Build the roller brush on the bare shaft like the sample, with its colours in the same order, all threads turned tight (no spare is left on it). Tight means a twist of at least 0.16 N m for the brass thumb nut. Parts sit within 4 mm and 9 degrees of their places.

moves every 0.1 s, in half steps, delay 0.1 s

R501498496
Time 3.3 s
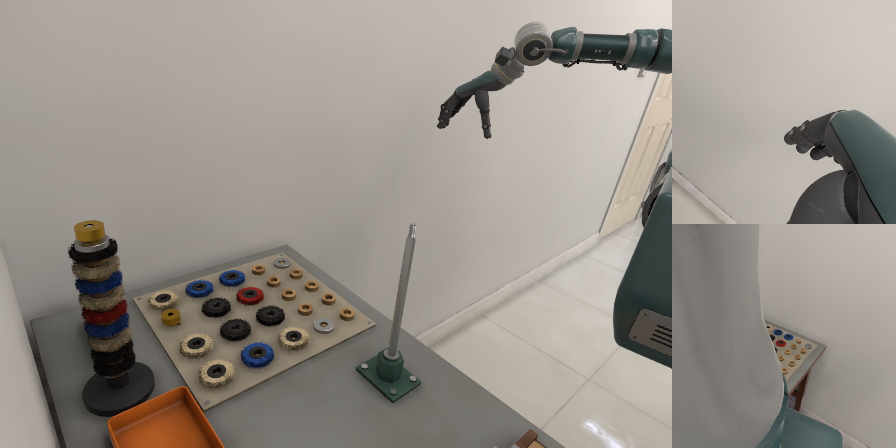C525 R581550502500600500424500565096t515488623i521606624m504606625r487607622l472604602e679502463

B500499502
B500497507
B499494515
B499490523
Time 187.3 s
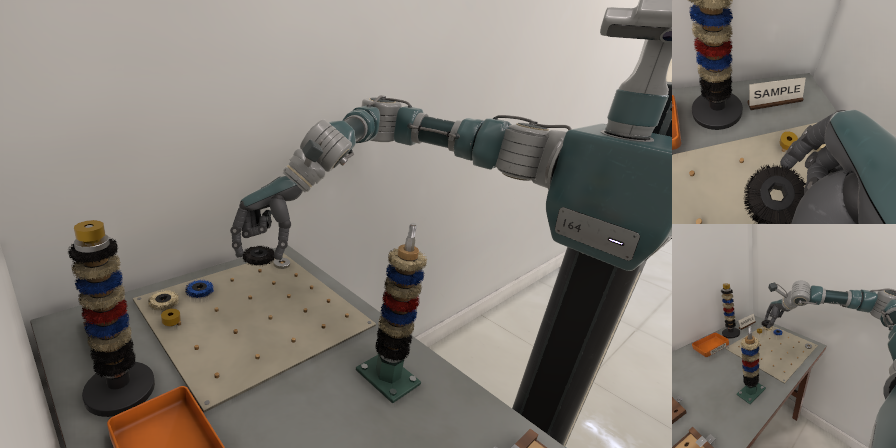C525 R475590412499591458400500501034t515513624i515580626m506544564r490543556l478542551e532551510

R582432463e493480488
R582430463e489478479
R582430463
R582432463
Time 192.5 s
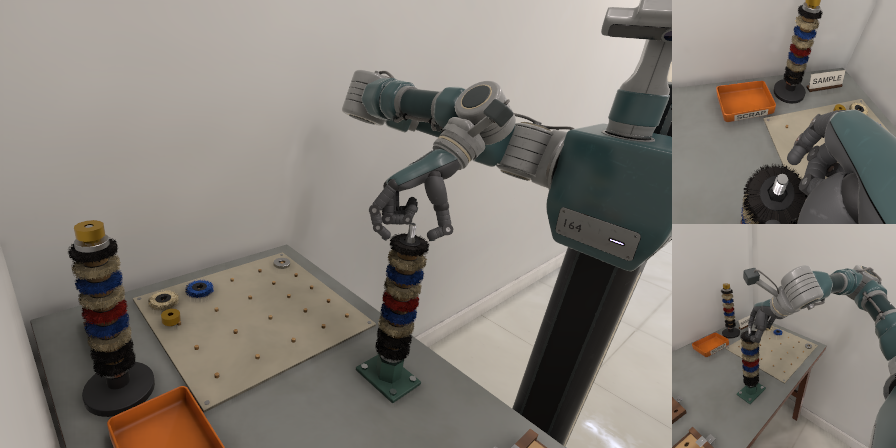C525 R532569387499590457400500501033t516514610i515581614m506543574r490540566l478539560e522535481

R477492560t500501498i500500498m500500501
R457496574t500502499i500499500m500500499r500500499l500500499
R447510581t500499500i500501500m500501500r500500501l500500501
R445526581502500500500t500500501i500498497m500500499r500500501l500500499
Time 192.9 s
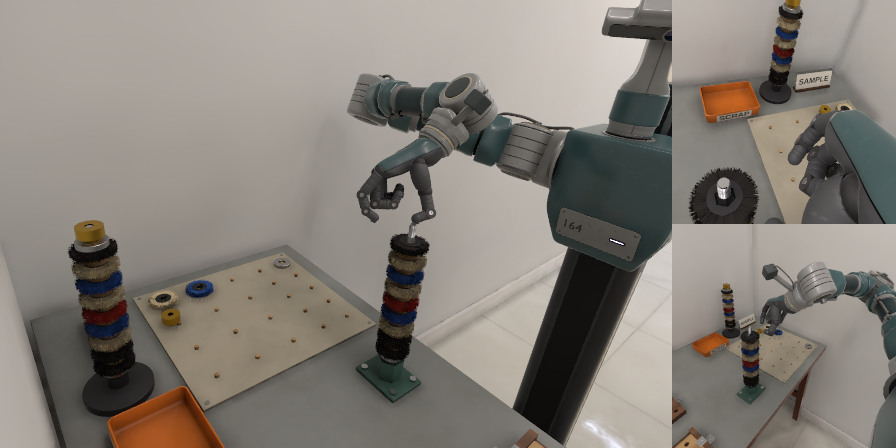C525 R526567399499590457400500501031t516516609i516579613m506543574r490540565l479539559e526539496

R446540577504500501500t500503501i500495497m500500497r500501498l500501498
R449550574506500500500t500500497i500500496m500500501r500500501l500500501
R450554574508500500500t500499499i500501500m500500501r500500501l500500501
R452556575508500500500t500501499i500499500m500500499r500500499l500500499
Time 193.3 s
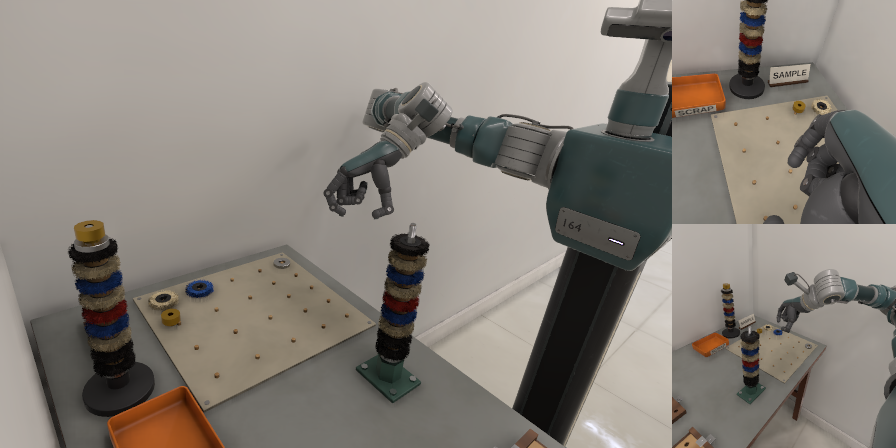C525 R514575416500591460400500501027t516517609i516576609m506544572r490541565l479540558e537548517

R452556575508500500500t500499499i500501499m500500501r500500501l501500500
R452554575508500502500r500500501l500500501
R451554572510500502500e552516540
R451554572510502500500e544514532
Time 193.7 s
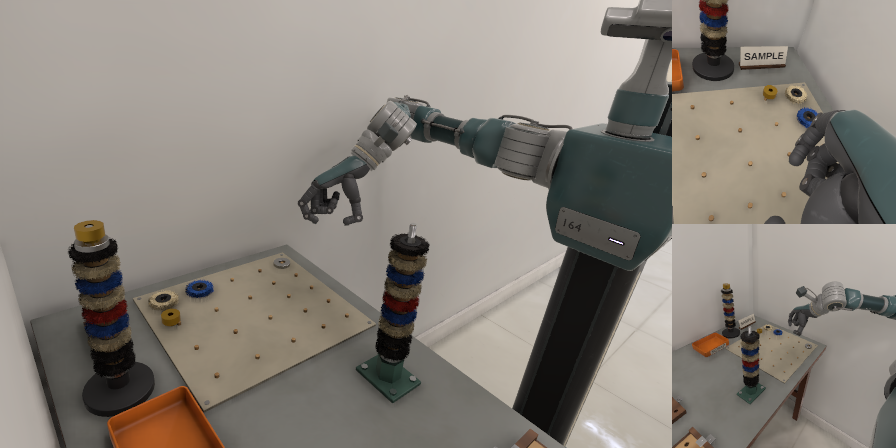C525 R503588433500594465400500500030t516516608i516578608m506544574r490540566l479539559e550553530

R450556574510502500500e541510527
R452556575510500500500e537506524
R453554573508500500500e529504517
R453556573508500500500e523504514
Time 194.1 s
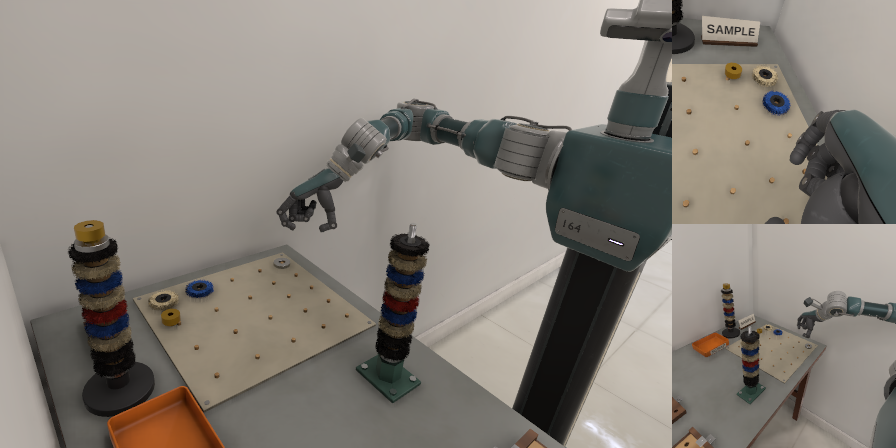C525 R491601449500596472400501501031t516515607i516578608m506544574r490540566l478539560e558555535

R453558573508500502500
R456562567506500501500
R467570551
R479574534
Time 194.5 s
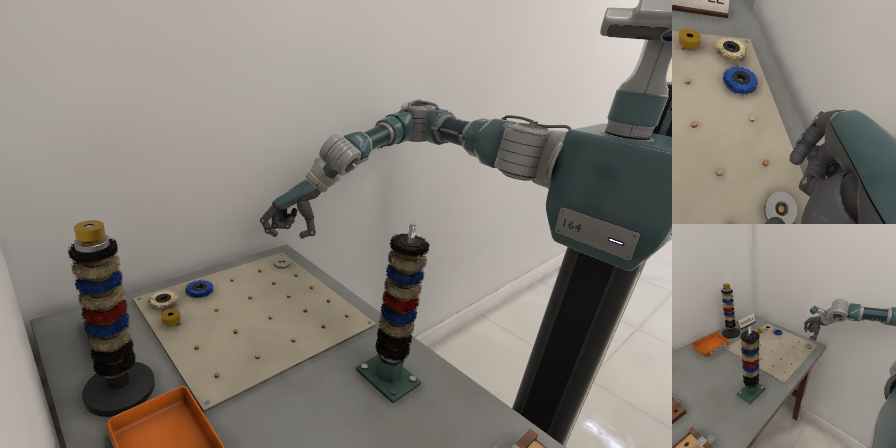C525 R480614465501597477400501500031t516515607i516578608m506544574r490540566l478539560e561555537

R492562516
R501542504
R504518499
R502504499
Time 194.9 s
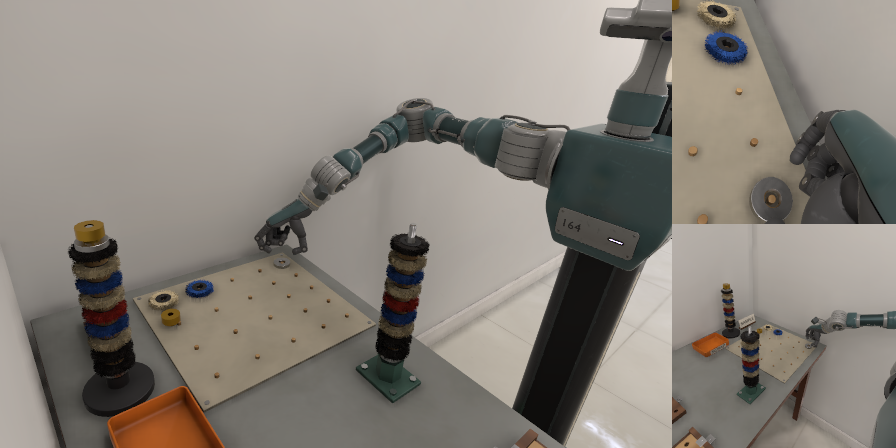C525 R477628470500597477400501500031t516515607i516578608m506544574r490540566l478539560e559555536

hold
R502498499
hold
R502502499
R500506498
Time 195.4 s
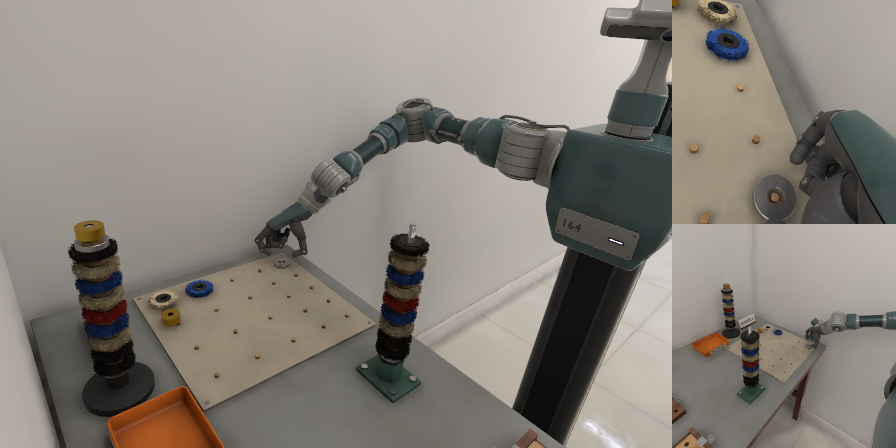C525 R477628470500597478400500501031t516515607i516578608m506544574r490540566l478539560e559555536

R500510498
R502510499
R504510499
R502510499
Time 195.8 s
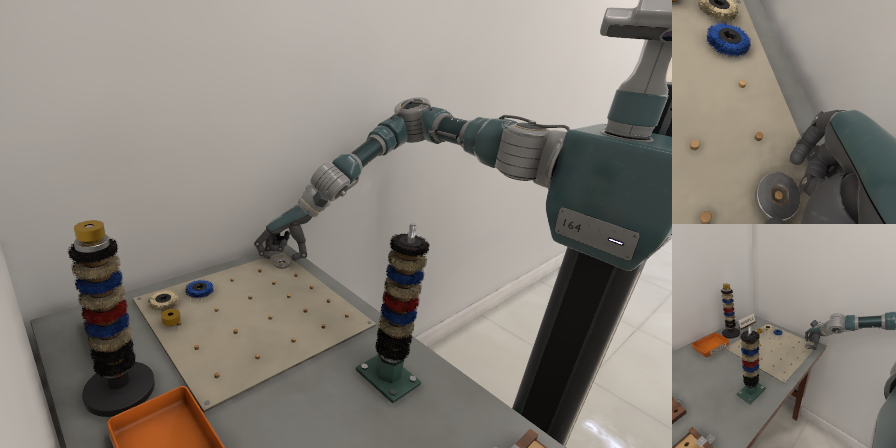C525 R477631470500597478400500501031t516515607i516578608m506544574r490540566l478539560e558555535

R502508499
R502508500
R502506500
R502504499
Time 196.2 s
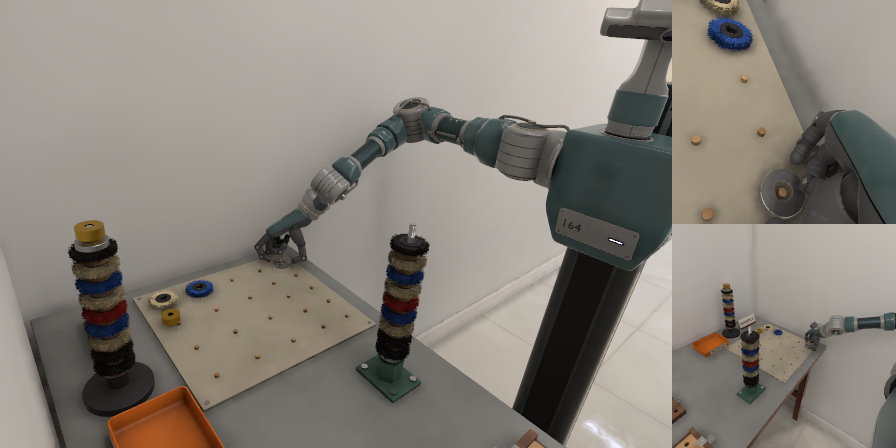C525 R477633470500597478400500501031t516515607i516578608m506544574r490540566l478539560e557555535

R502504499
hold
R502502500
R502502500
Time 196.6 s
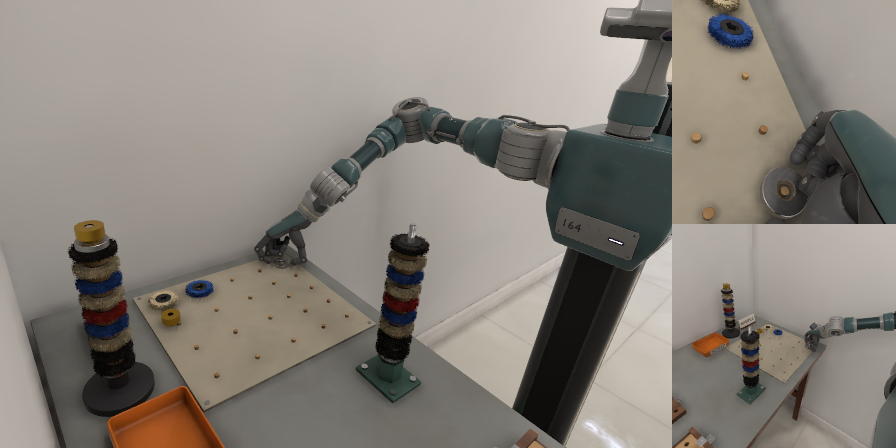C525 R477634470500597478400500501031t516515607i516578608m506544574r490540566l478539560e557555535

R504504499
R502498499
hold
hold
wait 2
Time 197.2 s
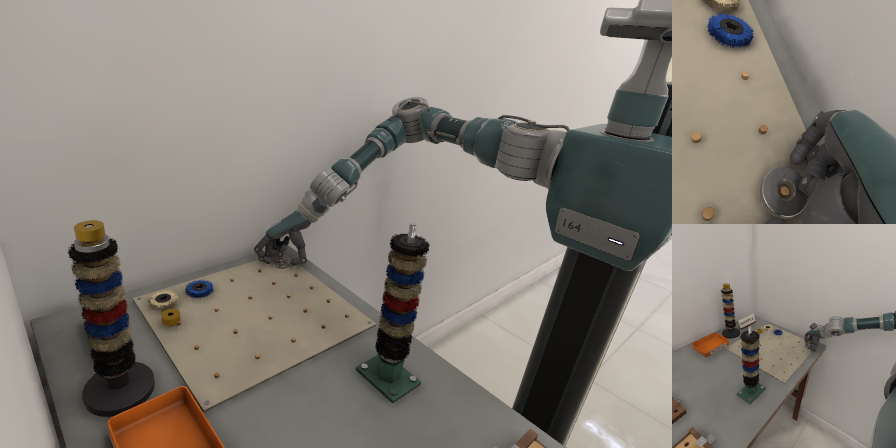C525 R477634470500597478400500501031t516515607i516578608m506544574r490540566l478539560e557555534

hold
R504500501t501504499i501496500
Ri501495500
R502502499t501505499i501495500
Rt500504500i500495500
Ri500495500
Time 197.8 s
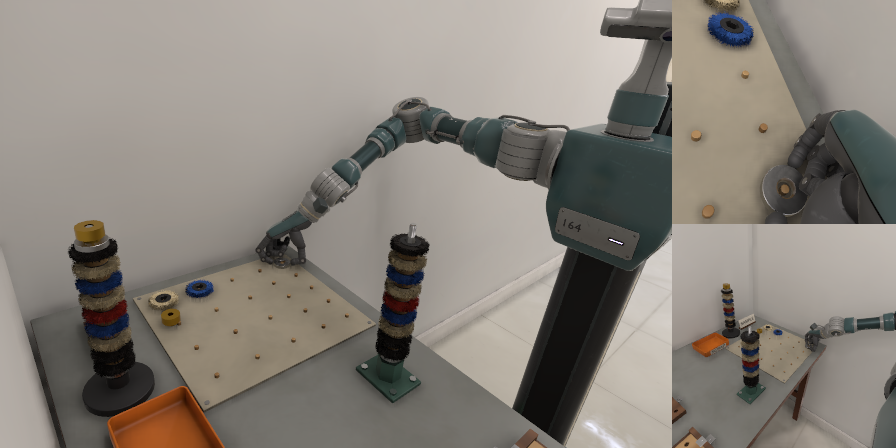C525 R477634470500597478400500501025t517519606i517574608m506544574r490540566l478539560e557555534

Rt499500500i500498500
Rt500505498i501494497m500500498r500500498l501500498
Rt501511497i502489495m500500497r500500497
Rt501513497i502488495m500500497r500500497l501500497
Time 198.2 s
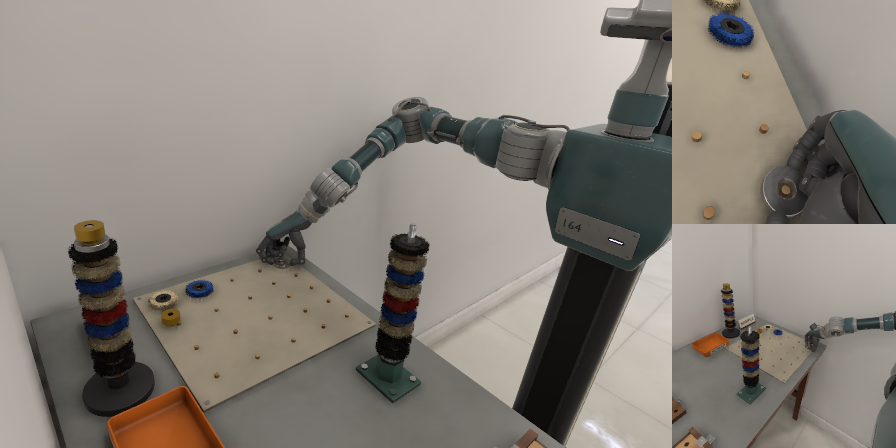C525 R477634470500597478400500501022t516520606i517571607m506544574r490540566l479539559e557555534

Rt501511497i502488496m500500497r500500497
R502490500t501508498i501492498m500500497r500500497l501500498
R502478499t501506499i501493499m500500497r500500497l500500498
R502462499i501493498m500500497r500500497l500500498
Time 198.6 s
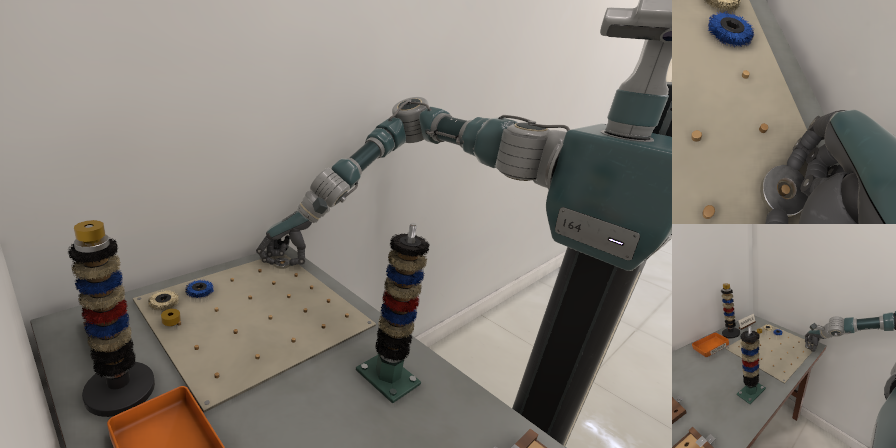C525 R477634470500597478400501501021t517521606i517571607m506544570r490540562l479539556e557555535

R503450497t500506498m500500497r500500497l500500498
R506436491t500508498i502492497m500500497l500501498
R513426483t500509497i502490496m500500497r500501498l500501498
R525422467t500511497i502489496l500501498
